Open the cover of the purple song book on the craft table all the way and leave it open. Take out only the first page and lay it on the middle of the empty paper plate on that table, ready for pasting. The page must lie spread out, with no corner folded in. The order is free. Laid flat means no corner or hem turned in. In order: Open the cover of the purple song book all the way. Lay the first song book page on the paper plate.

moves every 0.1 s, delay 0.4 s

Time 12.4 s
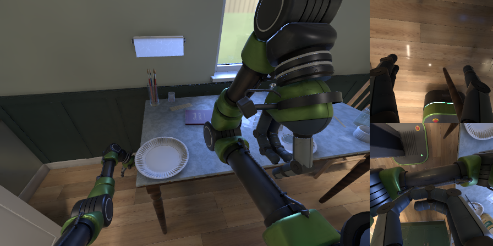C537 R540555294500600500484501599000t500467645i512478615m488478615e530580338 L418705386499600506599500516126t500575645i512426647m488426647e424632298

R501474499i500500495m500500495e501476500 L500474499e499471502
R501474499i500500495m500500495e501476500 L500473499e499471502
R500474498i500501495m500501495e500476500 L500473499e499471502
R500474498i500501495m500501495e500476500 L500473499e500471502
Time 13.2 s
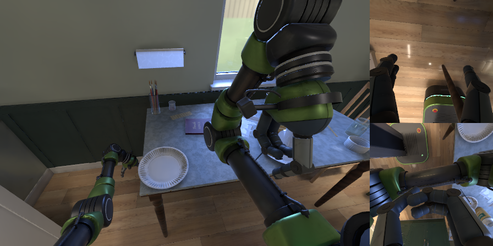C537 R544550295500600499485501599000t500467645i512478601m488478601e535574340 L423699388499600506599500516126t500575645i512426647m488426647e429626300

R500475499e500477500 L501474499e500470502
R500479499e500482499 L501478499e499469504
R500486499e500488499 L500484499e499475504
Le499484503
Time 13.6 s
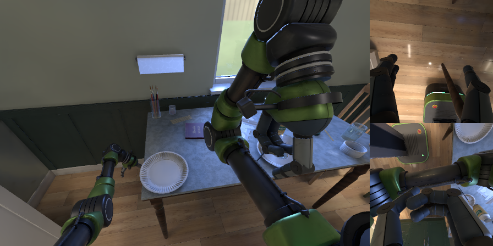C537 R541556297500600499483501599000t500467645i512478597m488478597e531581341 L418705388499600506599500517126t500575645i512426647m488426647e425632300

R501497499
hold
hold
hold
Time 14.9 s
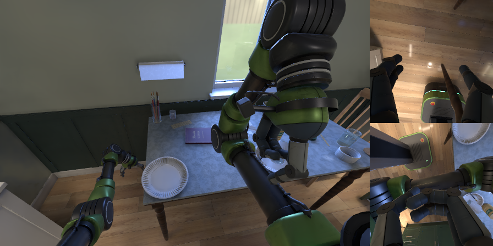C536 R542554297492599492498508600000t500467645i512478598m488478598e543581343 L419700389495600507597503524110t500565646i512437647m488437647e428630299

R490514527489527512500 L499477501504490503500t500489500i500511500m500511500
R490515532490527511500 L500478500504490502500t500489500i500511500m500511500
R490517537490527510500 L501477499505490501500t500489500i500512500m500512500
R490519540491527509500 L502476498505490501500t500488500i500512500m500512500
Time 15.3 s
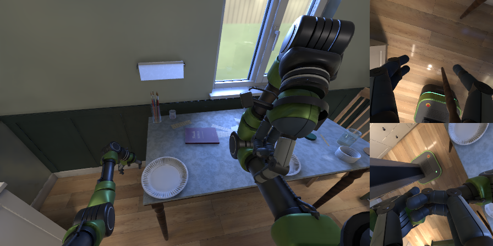C536 R538557299470594483530526592000t500467645i512478598m488478598e563594341 L415693390487599509592508538081t500550646i512451647m488451647e430635295

R490521544491527509500 L502475497505490501500t500488500i500512500m500512500
R490523547491527508500 L502475496505490501500t500487500i500513500m500513500
R491525550492527507500 L503475495506490500500t500487500i500513500m500513500
R492527552492527506500 L504474494506490500500t500487500i500513500m500513500
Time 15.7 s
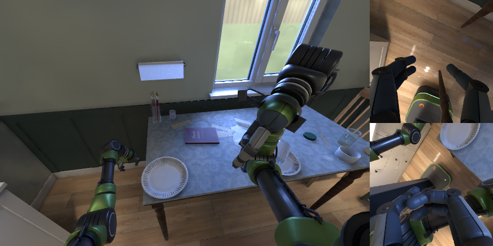C536 R534562308456588483550540577000t500467645i512478598m488478598e569605336 L415686391484598512587509548058t500538646i512463647m488463647e431637292

R493529555492526504500 L504474493506490500500t500495499i500504499m500504499
R495530558493525503500 L505473493506490500500t500489496i500509497m500509497
R496533561493524500500 L505473491507490500500t500497499i500503499m500503499
R497535562493524499500 L506472491507490499500t500491497i500507498m500507498
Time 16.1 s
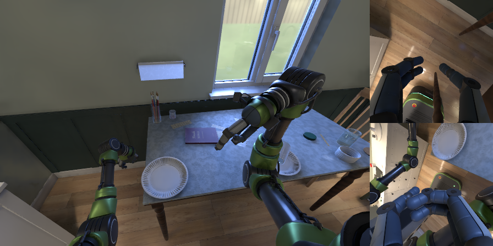C536 R530570327442581491568554550000t500467645i512478598m488478598e572621326 L416677390481597516580506559023t500521646i512480647m488480647e433641287

R498537564493523497500 L506472489507490499500t500488495i500509497m500509497
R499538565493523496500 L506472488507490498500t500501501i500499501m500499501
R500539567493522494500 L506472487507490498500t500500501i500501500m500501500
R500540567493522493500 L506471486507490498500t500508504i500496503m500496503
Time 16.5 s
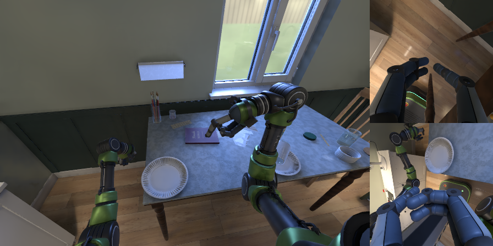C536 R529579345438579499576560526000t500467645i512478598m488478598e571627322 L418669388479596521574502568007t500512644i512487645m488487645e435644285

R501541567493521493500 L507470485508490498500
R502541567493521492500 L507470484508490497500
R502542567493521492500 L507470482508491496500i500499500m500499500
R502542566494522492500 L506470481508491496500
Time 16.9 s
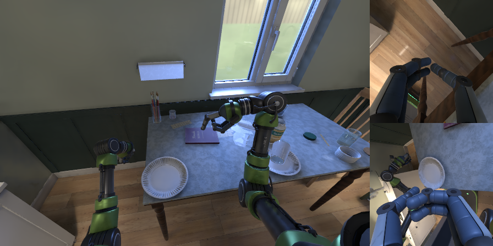C536 R528594370444582508582557496000t500467645i512478598m488478598e566631319 L420659384478594527564493577000t500508643i512491645m488491645e437647280

R502542565494522492500 L506470480509491496500
R502541564494521491500 L507470479509491496500
R502540563494521491500 L507470478509491496500
R502539561494521491500 L507470477509491495500
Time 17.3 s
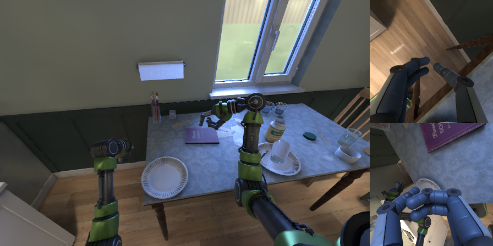C536 R529607390452587511583549474000t500467645i512478598m488478598e564630320 L422650379478592532556485582007t500512645i512488647m488488647e438649276

R502538559494521491500 L506471477509491495500
R502536556494521491500 L506472476509491494500
R502534552494521491500 L505474477509491494500
R501531548495521491500 L505475477509491494500
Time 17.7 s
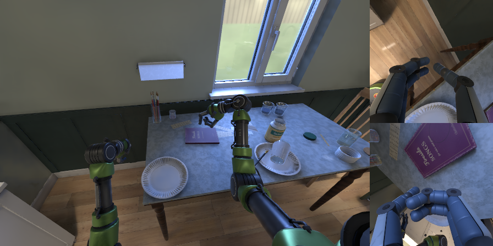C536 R531624415466593514577536447000t500467645i512478598m488478598e559624326 L425639372478589540545472585007t500513645i512488647m488488647e440652271

R501528544495521491500 L504476479509492494500
R500524537496520491500 L504479481509492494500
R499515524497514494500 L502486487
R498505512 L501493493503497498500
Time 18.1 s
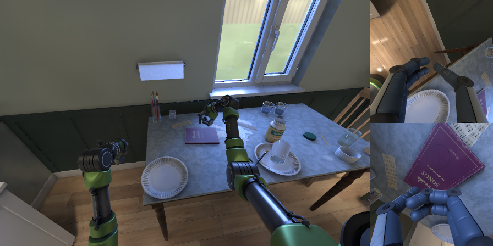C536 R532636431477597512567524430000t500467645i512478598m488478598e556616331 L427630365479586547535462586007t500513645i512488647m488488647e441653267

R498499504501503499500
hold
hold
hold
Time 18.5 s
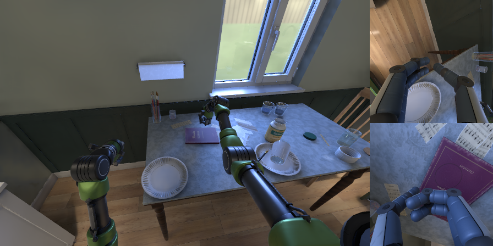C536 R533646445490599509550513415000t500467645i512478598m488478598e552601339 L428623359480582554524451584007t500513645i512488647m488488647e442655263

hold
hold
R499497498 L500499498
hold
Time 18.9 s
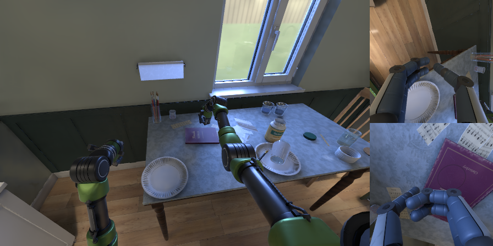C536 R533646446491599510549513414000t500467645i512478598m488478598e551601339 L428623359480582554523451584007t500513645i512488647m488488647e443655263

hold
hold
L500499499
hold
hold
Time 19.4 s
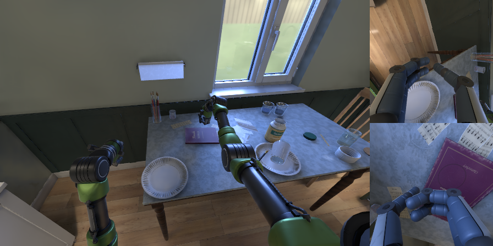C536 R533646446491599510549513414000t500467645i512478598m488478598e551601338 L428623359480582554523451584007t500513645i512488647m488488647e443655263

R500500499
R500502499500501500500
R500504500500502501500
R501505500
R501506500500502501500
R502506500500502501500
R501506500500503501500
R501505500
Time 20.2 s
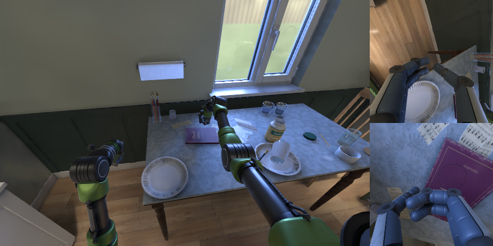C536 R533647446491599510548513413000t500467645i512478598m488478598e551601339 L428623359480582554523451584007t500513645i512488647m488488647e443655263

R501506500501502501500
R501506499
R501507499
R500506499500501500500
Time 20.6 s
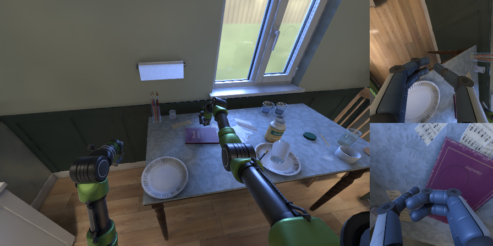C536 R533649446490599510545514412000t500467645i512478598m488478598e552601339 L428623359480582554523451584007t500513645i512488647m488488647e443655263

R500506498500501500500
R500506498
R500506498
R500506499
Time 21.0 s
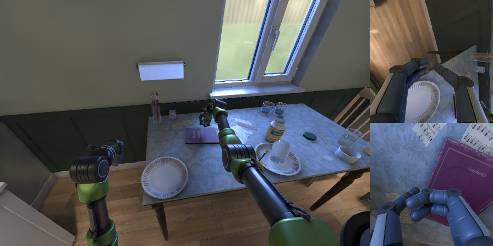C536 R534652447489599511544515412000t500467645i512478598m488478598e552602338 L428623359480582554523451584007t500513645i512488647m488488647e443655263

R500506499
R500506498
R500506498
R500506498
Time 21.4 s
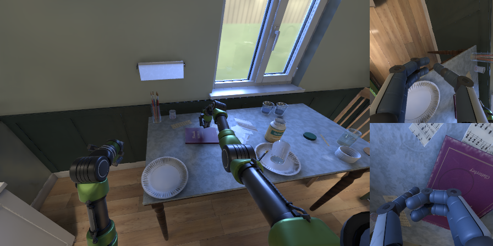C536 R534654447489599511544515411000t500467645i512478598m488478598e552602338 L428623359480582554523451584007t500513645i512488647m488488647e443655263

R500506498
R500499498
Rt500500501
hold
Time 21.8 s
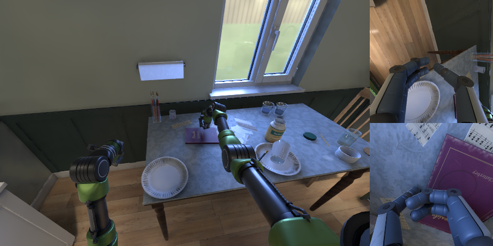C536 R534656447489599511544515411000t500467645i512478598m488478598e552602338 L428623359480582554523451584007t500513645i512488647m488488647e443655263

Rt500500502
Rt500499501
hold
Rt500498499
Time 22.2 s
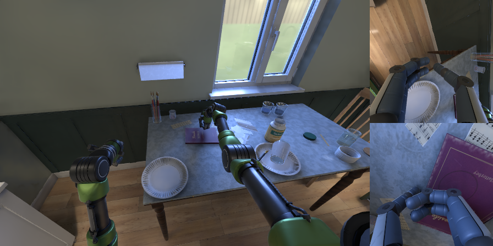C536 R534657447489599511543515411000t500468645i512478598m488478598e552602339 L428623359480582554523451584007t500513645i512488647m488488647e443655264

R500500493
R500499488t500498498
R500496487499499500500
R501491489498497500500t500501499
R501484493497496499500
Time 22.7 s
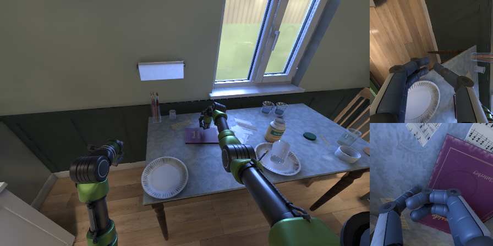C536 R534656447489599511543515411000t500468646i512478598m488478598e552602338 L428623359480582554523451584007t500513645i512488647m488488647e443655264

R501479494497495499500t500504502
R501474493496496499500t500505502
R501470491496496499500t500506503
R501466488495496499500t500505501
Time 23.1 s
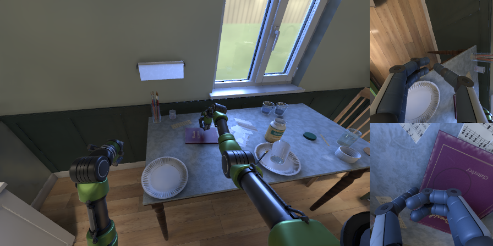C536 R534656444489599510544514412000t500466644i512478598m488478598e552608336 L428623359480582554523451584007t500513645i512488647m488488647e442655263

R501462485495495499500t500502500
R501462480495495499500t500498498
R501462476495495498500t500494496
R501464472496495498500t500494496
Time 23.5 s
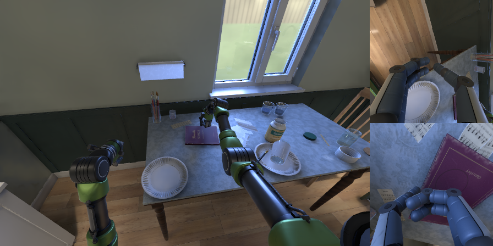C536 R534648442490599505549510413000t500470647i512478598m488478598e552605337 L428623359480582554523451584007t500513645i512488647m488488647e443655263

R501466469496494497500t500493496
R501476476t500499500
R500487485t500502502
R500496494499499500500
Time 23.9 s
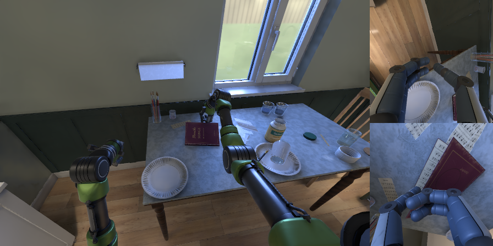C536 R535634435491600499554504416000t500468645i512478598m488478598e553604337 L428623359480582554523451584007t500513645i512488647m488488647e443655263

Rt500505503
Rt500503502
Rt500501501
hold
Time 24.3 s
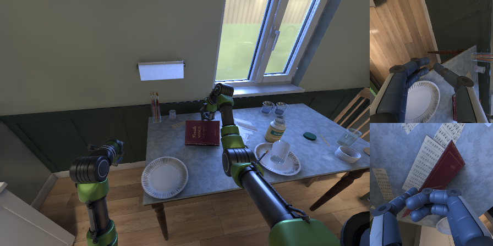C536 R535627428494600497558501419000t500465644i512478598m488478598e552606337 L428623359480582554523451584007t500513645i512488647m488488647e443655264

Rt500499499
hold
R500500500
hold
R500499499
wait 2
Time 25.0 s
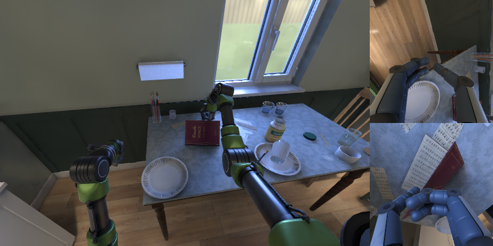C536 R535627428493600496559500419000t500468645i512478598m488478598e552606337 L428623359480582554523451584007t500513645i512488647m488488647e443655264

hold
R499493486501496500500t500501500i500530540m500530540
R497487472503492500500i500544546m500544546
R496485459505489500500i500542536m500542536
R495488453507487501500i500528513m500527513
